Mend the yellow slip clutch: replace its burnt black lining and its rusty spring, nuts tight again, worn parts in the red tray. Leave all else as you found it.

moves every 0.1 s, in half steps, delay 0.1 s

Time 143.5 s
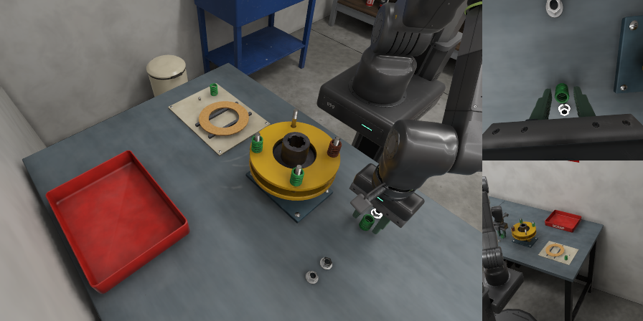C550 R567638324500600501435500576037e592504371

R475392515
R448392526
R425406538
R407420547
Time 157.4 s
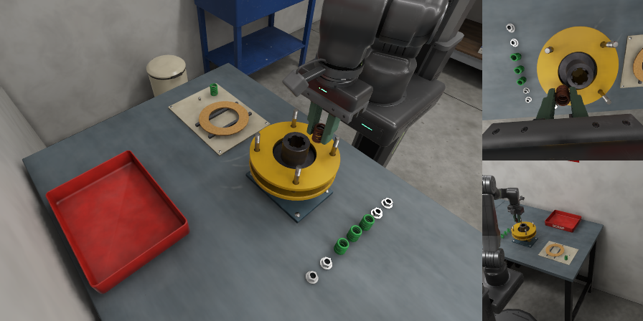C550 R535601346500600501435500576023e586490402

R388532469
R388534469499502502500
R388536469
R390536470
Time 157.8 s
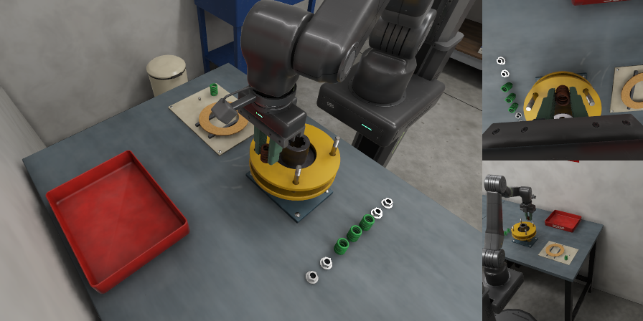C550 R511608339500600501436500577023e570499389

R390536470
R390538470
R390540470
R392540471
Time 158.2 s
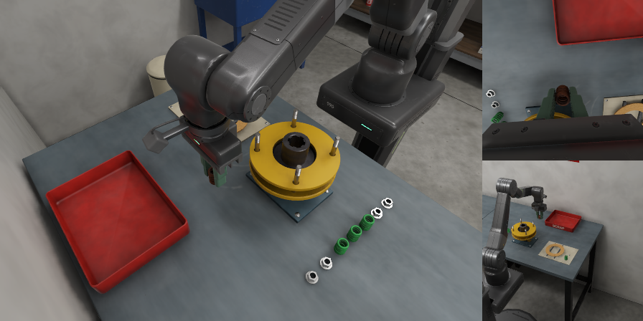C550 R484618332500600501436499577023e548517377

R396540473
R404540474
R428534479
R455526488
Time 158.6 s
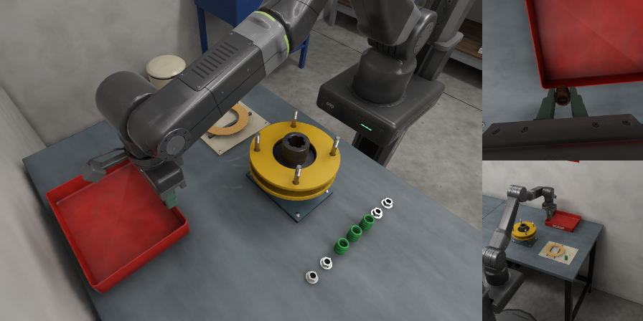C550 R464626327500600501436500577023e537532372

R480512495
hold
hold
hold
